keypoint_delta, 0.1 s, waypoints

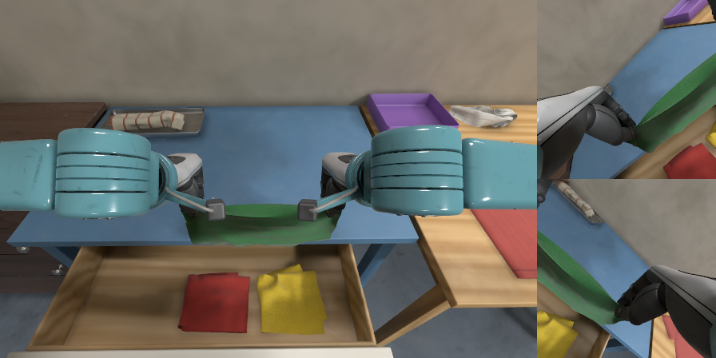R 103 342 260, 0 100 4, -3 -4 100, 0, tips 15 34 125, 20 49 125, 5 49 126. L -122 343 260, -1 100 4, 0 4 -100, 0, tips 13 -35 125, 19 -50 125, 3 -50 125. Base. Head 0 47. Camera 1271, 0 73 68, 100 0 0

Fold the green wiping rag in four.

R500525471500501496499501496t502517494i499489495m500493497 L500525472501500496501501496t504483494i501512495m501504498 B500500500 E500502
